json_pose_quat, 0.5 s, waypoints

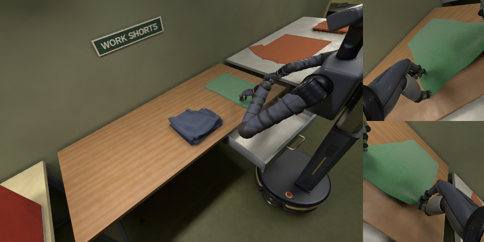R 448 -140 176, 9 1 -100, 99 11 9, 0, tips 16 35 125, 22 50 126, 8 51 126, -13 47 122, -28 49 109. L 442 94 178, 8 -1 -100, -99 10 -8, 48, tips 13 -15 124, 24 -76 130, 2 -79 127, -13 -78 122, -29 -79 111. Base. Camera -119 998 1013, 63 -35 -69, -61 -78 -16
{"right": {"position": [0.448, -0.140, 0.176], "rotation": [0.031, 0.666, 0.744, 0.034], "gripper": 0.000, "thumb": [0.016, 0.035, 0.125], "index": [0.022, 0.050, 0.126], "middle": [0.008, 0.051, 0.126], "ring": [-0.013, 0.047, 0.122], "little": [-0.028, 0.049, 0.109]}, "left": {"position": [0.442, 0.094, 0.178], "rotation": [0.027, -0.670, 0.742, -0.030], "gripper": 0.048, "thumb": [0.013, -0.015, 0.124], "index": [0.024, -0.076, 0.130], "middle": [0.002, -0.079, 0.127], "ring": [-0.013, -0.078, 0.122], "little": [-0.029, -0.079, 0.111]}, "base": [0.000, 0.000, 0.000]}

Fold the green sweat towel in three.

{"right": {"gripper": 0.001, "thumb": [0.022, 0.083, 0.098], "index": [0.018, 0.024, 0.111], "middle": [0.005, 0.038, 0.119]}, "left": {"position": [0.438, 0.090, 0.175], "rotation": [0.016, -0.669, 0.743, -0.015], "gripper": 0.061, "thumb": [0.014, -0.009, 0.124], "index": [0.022, -0.085, 0.126], "middle": [0.003, -0.085, 0.126], "ring": [-0.013, -0.085, 0.121], "little": [-0.028, -0.087, 0.109]}}
